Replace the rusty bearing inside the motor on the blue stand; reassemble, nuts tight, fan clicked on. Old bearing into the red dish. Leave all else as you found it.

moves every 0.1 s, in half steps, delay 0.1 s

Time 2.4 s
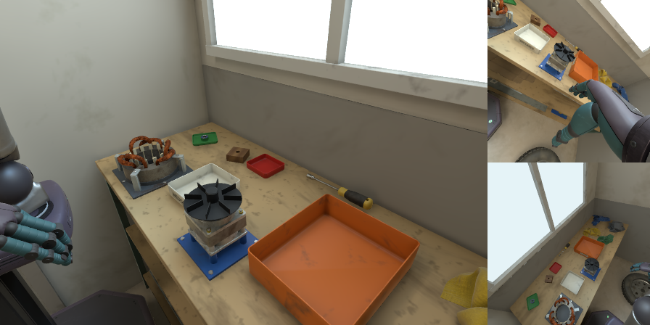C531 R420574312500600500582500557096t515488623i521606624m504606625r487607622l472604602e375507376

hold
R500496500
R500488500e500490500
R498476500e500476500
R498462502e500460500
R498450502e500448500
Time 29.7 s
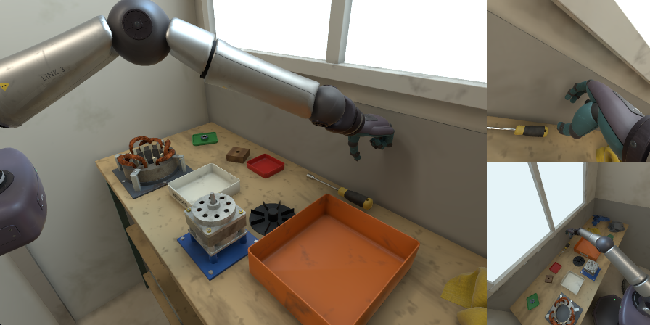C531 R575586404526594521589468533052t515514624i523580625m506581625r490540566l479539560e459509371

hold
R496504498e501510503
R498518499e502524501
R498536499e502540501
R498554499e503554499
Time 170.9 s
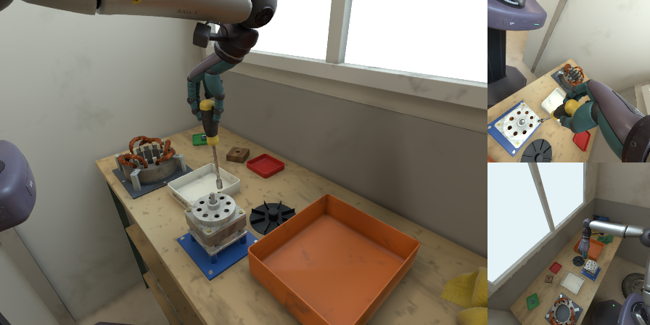C531 R479553392500600499423500563024t515528625i524567626m506566625r490542560l478541554e435488327

R479480484502652501500r500501497l500501498
R476490480502656501500l500501498
R474496479502658501500
R472500479500660500500
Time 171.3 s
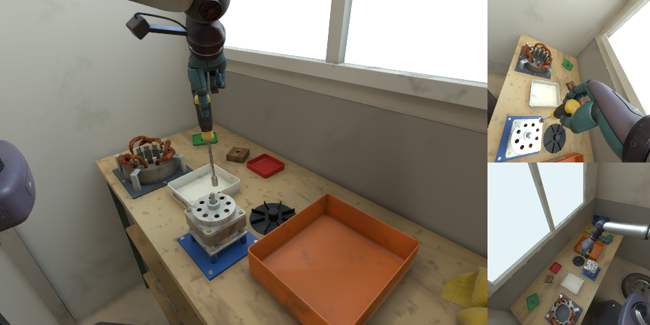C531 R477549390500600500488500599023t515528624i524567626m506566625r490543557l478542552e416472319

R473502477501658498500
R475502478501644498500
R479502479501628498500
R482500481501612498500
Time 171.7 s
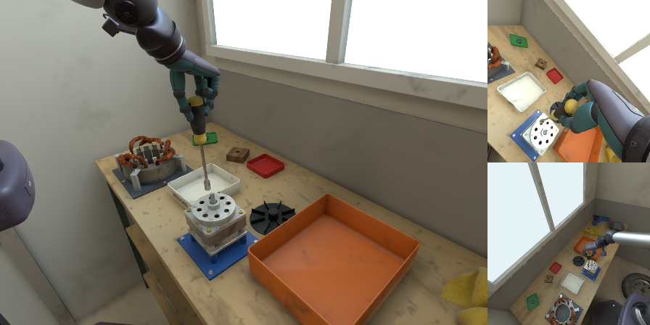C531 R473550388499600500563501578023t515528624i524567626m506566625r490543556l478542551e391456331

R485496484501598498500
R486494487499586497500
R487492490501578498500
R487494490501572498500
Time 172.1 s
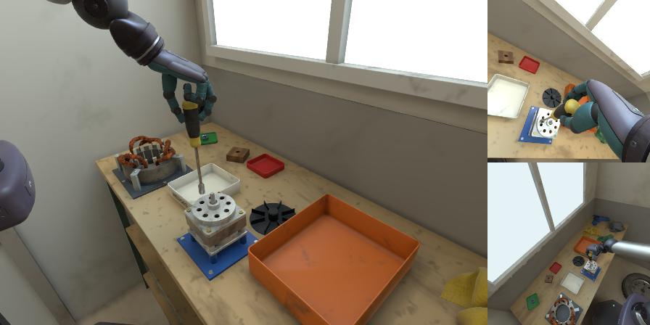C531 R470550385499600500593501537023t515528624i524567626m506566625r490543556l478542551e377450347

R487496490501574498500
R488496488501578498500
R488496488499582497500
R491494487499586497500
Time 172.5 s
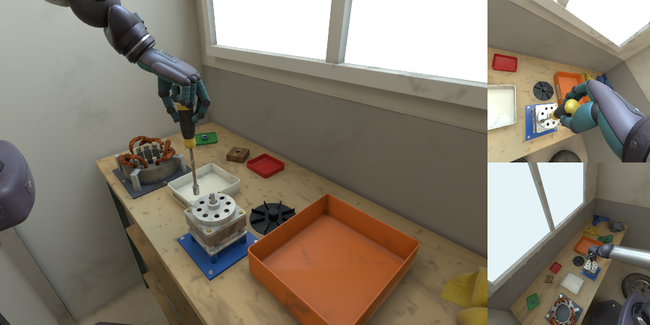C531 R468550384499600500600501500023t515528624i524567626m506566625r490543556l478542551e373450352

R490496484499602497500
R486496483499622497500
R480498480499640497500e582512527
R477496478499652497500
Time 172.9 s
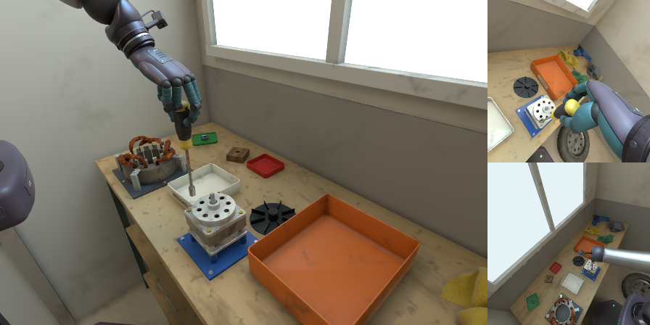C531 R466550382499600501586501449023t515528624i524567626m506566625r490543556l478542551e377450353

R476498480498654499500
R475502482497650501500
R478508486497632501500t501518495i498490497r500501499
R483514488499610502500
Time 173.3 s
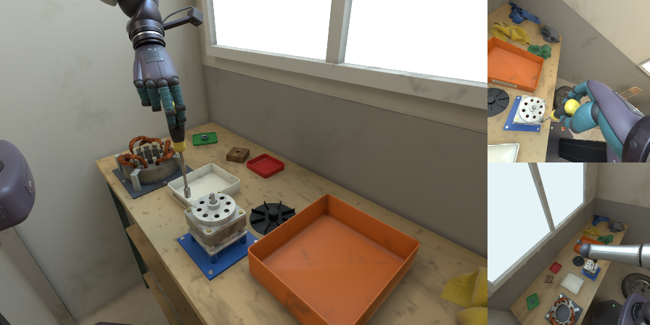C531 R463549379501600501525500403023t515528624i524567626m506566625r490543556l478542551e391453358

R488516492499584502500
R494518495499564502500
R496516498499550502500e543520506
R498516499500542500500
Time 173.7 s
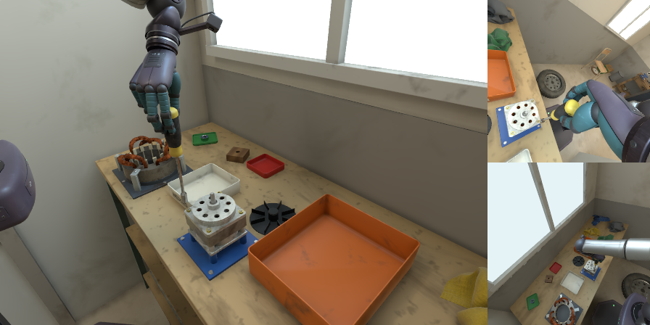C531 R462552378501600499480500402023t515528625i524566625m506566625r490543556l478542551e401456362

R498516499502540501500
R499514497502538501500
R499514497502530501500
R499510497500520500500
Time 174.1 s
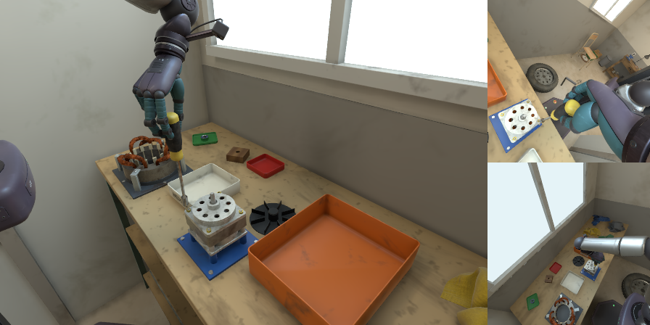C531 R462554378500600500460500408023t515528625i524566625m506566625r490543556l478542551e406459363

hold
R498504499
hold
R498500499
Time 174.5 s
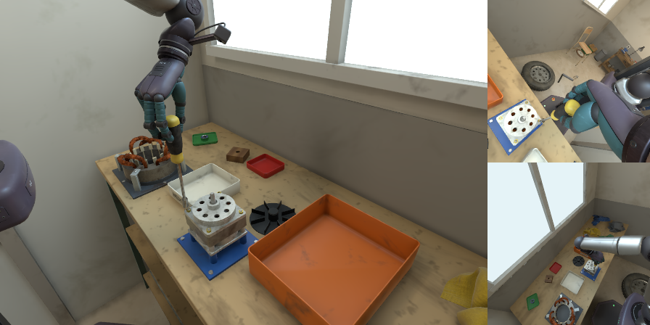C531 R462556378500600499454500411023t515528625i524566625m506566625r490543556l478542551e408460363

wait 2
R499498497501500498500
R499498497499500497500
R499500497498500495500
hold
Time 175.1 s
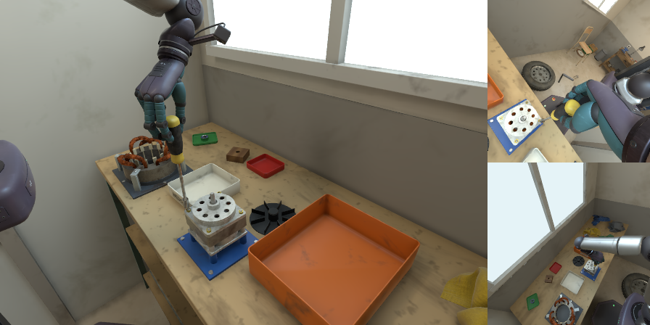C531 R462556378501600499454500411023t515528625i524566625m506566625r490543556l478542551e408460363

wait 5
R499498497
hold
hold
R501500498
R502502496
